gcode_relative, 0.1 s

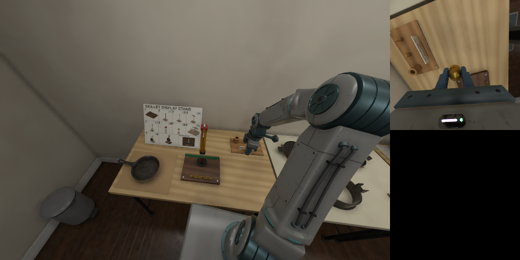R 491 -29 181, 0 0 -100, -99 12 0, 29. Base. Camera 3 168 791, 68 15 -71, 22 -98 0

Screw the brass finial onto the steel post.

G91 G1 X-1.8 Y11.5 Z21.8 A-0.3 B-0.3 C2.9 S0.0
